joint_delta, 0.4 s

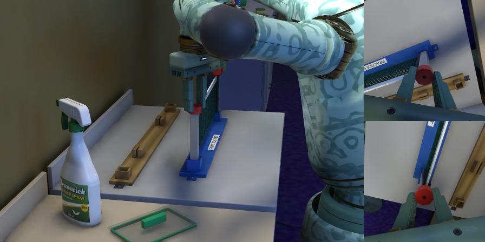R joints 129 44 -93 133 -108 107 -65, 420 -152 165, 1 0 -100, 87 49 1, 28. L joints 136 58 -101 135 140 -106 75, 420 218 165, 0 -1 -100, 56 83 -1, 28. Torso joints 122. Base. Camera 211 1468 538, 18 -93 -31, -98 -19 0

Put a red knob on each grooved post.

R467500532500474533999472 L409502595499511430032490 B500500500
